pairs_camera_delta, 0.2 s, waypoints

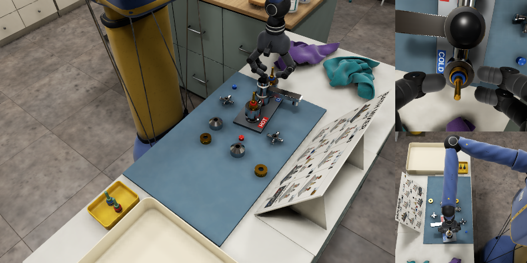R 262 -206 1191, 8 67 74, -87 -32 38, 38, tips 0 -31 159, 15 29 160, -15 29 160. Camera 885, -7 -67 -74

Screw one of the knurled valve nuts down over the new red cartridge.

position x=-26 y=-10 z=-39 rotation rx=-0.3 ry=-3.7 rz=-3.8 grip=+5 thumb thumb_x=+0 thumb_y=-2 thumb_z=+0 index index_x=+0 index_y=+3 index_z=+0 middle middle_x=+0 middle_y=+3 middle_z=+0
